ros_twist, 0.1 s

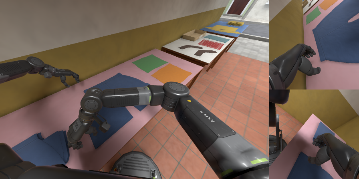R 174 237 963, 0 0 -100, -74 68 0, 52, tips 15 14 124, 21 80 126, 4 81 125, -12 81 122, -28 83 110. L 520 511 965, 0 0 -100, -84 55 0, 52, tips 15 -13 124, 21 -80 126, 4 -81 125, -12 -81 122, -28 -83 109. Base. Head 6 46. Camera 84 13 1418, 68 7 -73, 10 -100 0

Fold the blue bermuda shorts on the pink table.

right_twist: {linear: {x: 0.000, y: 0.000, z: 0.000}, angular: {x: 0.00, y: 0.00, z: 0.00}}
right_gripper: {position: 0.051}
right_thumb: {thumb_x: 0.000, thumb_y: 0.000, thumb_z: 0.000}
right_index: {index_x: 0.000, index_y: 0.000, index_z: 0.000}
right_middle: {middle_x: 0.000, middle_y: 0.000, middle_z: 0.000}
right_ring: {ring_x: 0.000, ring_y: 0.000, ring_z: 0.000}
right_little: {little_x: 0.000, little_y: 0.000, little_z: 0.000}
left_twist: {linear: {x: 0.000, y: 0.000, z: 0.000}, angular: {x: 0.00, y: 0.00, z: 0.00}}
left_gripper: {position: 0.052}
left_thumb: {thumb_x: 0.000, thumb_y: 0.000, thumb_z: 0.000}
left_index: {index_x: 0.000, index_y: 0.000, index_z: 0.000}
left_middle: {middle_x: 0.000, middle_y: 0.000, middle_z: 0.000}
left_ring: {ring_x: 0.000, ring_y: 0.000, ring_z: 0.000}
left_little: {little_x: 0.000, little_y: 0.000, little_z: 0.000}
cmd_vel: {linear: {x: 0.029, y: 0.019}, angular: {z: -0.21}}
head: {pan: 0.00, tilt: 0.00}
